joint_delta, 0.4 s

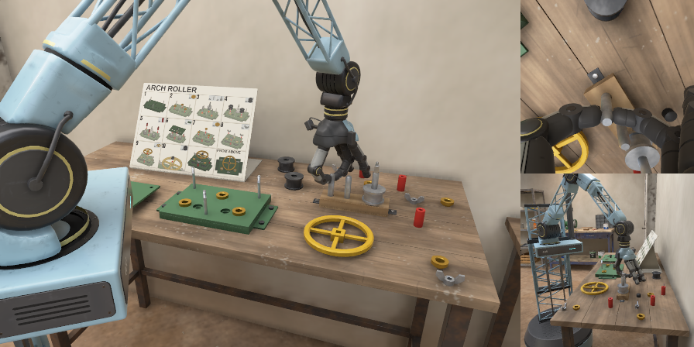R joints -27 41 1 97 -2 41 8, 682 321 71, 1 0 -100, 94 35 1, 10, tips 0 -18 157, 30 107 171, 0 15 159, -30 108 169. Torso joints 496. Base. Camera 244 -537 510, 24 88 -40, 96 -27 -1

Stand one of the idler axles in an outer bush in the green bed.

R500480501501500519500490t500507496i500498501m500487494r500490506 B500500500
